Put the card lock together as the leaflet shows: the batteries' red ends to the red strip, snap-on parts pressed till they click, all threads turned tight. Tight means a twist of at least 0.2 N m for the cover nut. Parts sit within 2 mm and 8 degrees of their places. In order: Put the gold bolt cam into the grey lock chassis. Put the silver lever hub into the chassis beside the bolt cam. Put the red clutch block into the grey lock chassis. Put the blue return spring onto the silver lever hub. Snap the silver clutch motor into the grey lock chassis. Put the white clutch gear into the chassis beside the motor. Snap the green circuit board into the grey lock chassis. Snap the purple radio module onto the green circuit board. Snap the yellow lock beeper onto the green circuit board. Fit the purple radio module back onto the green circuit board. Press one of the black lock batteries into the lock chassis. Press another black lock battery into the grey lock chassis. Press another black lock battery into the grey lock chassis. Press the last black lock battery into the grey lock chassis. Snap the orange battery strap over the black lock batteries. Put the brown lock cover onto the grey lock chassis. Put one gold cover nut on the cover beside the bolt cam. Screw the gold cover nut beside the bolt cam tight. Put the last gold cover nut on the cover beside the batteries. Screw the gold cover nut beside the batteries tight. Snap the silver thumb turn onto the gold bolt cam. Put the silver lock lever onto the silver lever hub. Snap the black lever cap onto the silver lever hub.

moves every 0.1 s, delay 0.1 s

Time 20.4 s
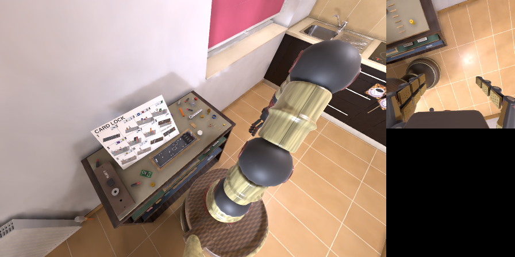C558 R605694378500600499589500546124e569546319

R456501533501504501460
R456501534501504501460
R455502534501504501460
R455502534501504501460
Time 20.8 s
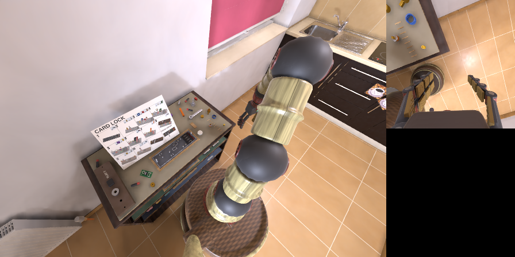C558 R587695392500600499592500540089e562548326

R455501534501504501460
R455501534501504501465
R455501534501504501500
R455502534500504500500
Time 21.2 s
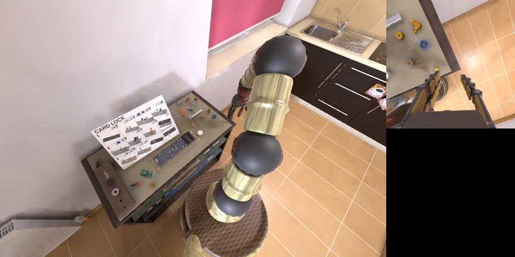C558 R569697406500600500594500535052e554551334

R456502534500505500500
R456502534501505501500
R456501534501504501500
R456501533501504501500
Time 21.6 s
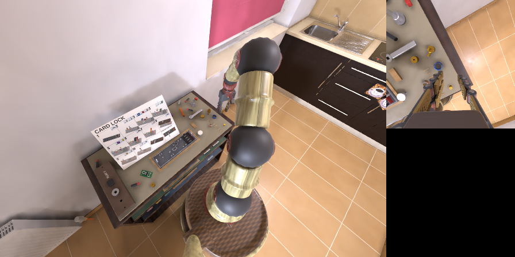C558 R552698420500600499596500529040e546556342

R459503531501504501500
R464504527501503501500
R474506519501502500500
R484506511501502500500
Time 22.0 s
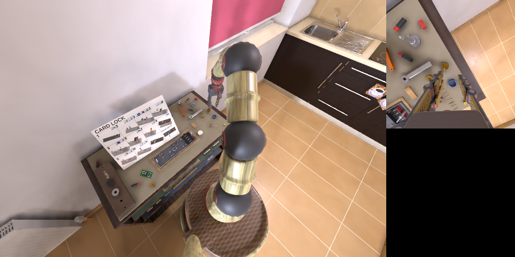C558 R536700432500600499597500524040e538563350

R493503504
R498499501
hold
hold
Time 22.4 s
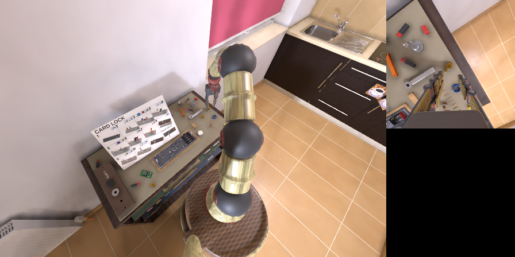C558 R533702434500600500597500523040e536565353

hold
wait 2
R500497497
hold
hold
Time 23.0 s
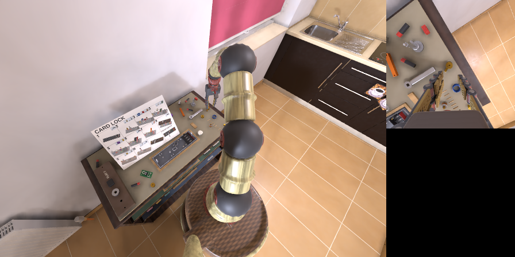C558 R533702434500600500597500523040e536565352

hold
hold
R497498507500502500500
R494499515500504501500
R493501517500505500500
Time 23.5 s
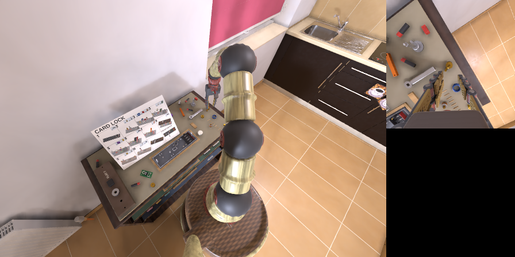C558 R533701434500600500597500523040e536565353

R495503513500505500500
R497501506
hold
hold
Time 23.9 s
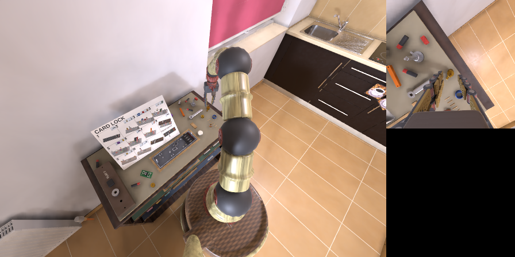C558 R531703440500600499599501516040e535570356

hold
hold
R499504499501500500500
R500509499
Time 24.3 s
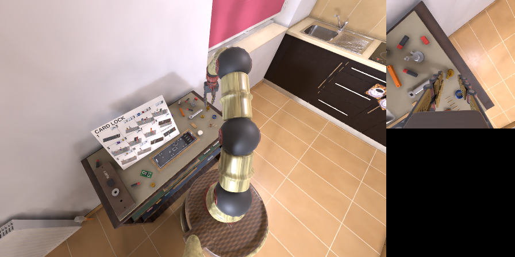C558 R531703441500600500599501516040e535569357

R500514498
R500516499
R499519499
R499519499
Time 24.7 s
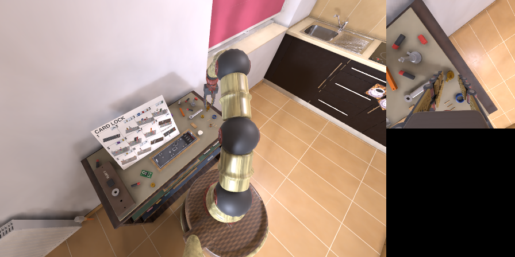C558 R531707441499600500599500516040e535572358

R500513498
R500506499
R500501498
hold
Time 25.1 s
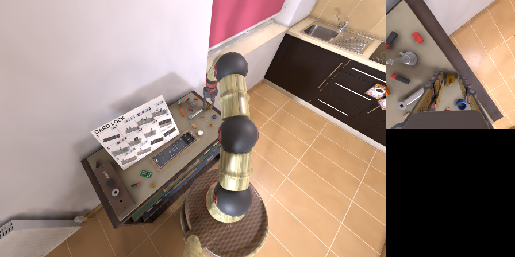C558 R531714440500600500599500516040e535576360

hold
hold
R500499499500500500474
hold
hold
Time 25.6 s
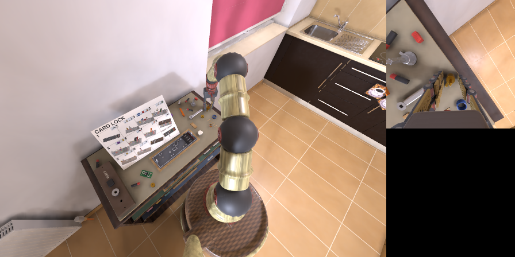C558 R531715441499600500599500516040e535576361

hold
hold
hold
hold
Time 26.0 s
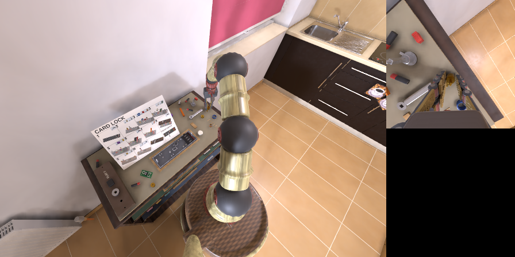C558 R531715441499600500599501516023e535576361

hold
hold
hold
hold
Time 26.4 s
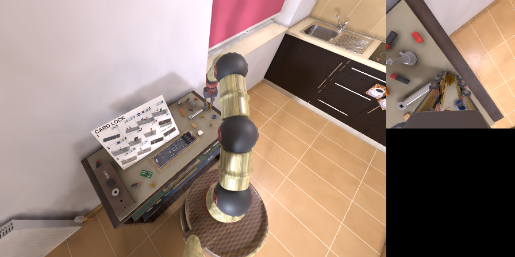C558 R531715441499600500599501516022e535576361

hold
R496490493500503500500
R492482487500506500500
R484479477501512500500
R478483467500517500500
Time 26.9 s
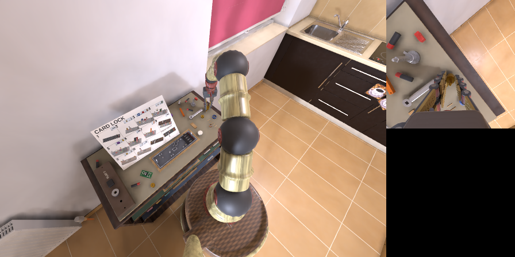C558 R529711437499600501599501510022e534573358

R474488462499520500500
R474489463499520500500
R474491463499520500500
R475491462499520501500
